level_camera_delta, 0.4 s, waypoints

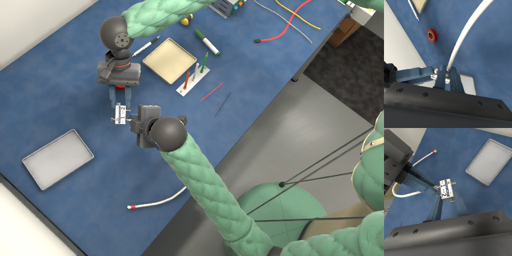R -71 940 488, 5 86 -50, -100 8 3, 29. L -30 960 447, -43 75 51, 1 56 -83, 12. Camera 1112, 13 90 41, 99 -14 0

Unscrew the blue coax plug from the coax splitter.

R502520504450503501471 L500500500551496498489
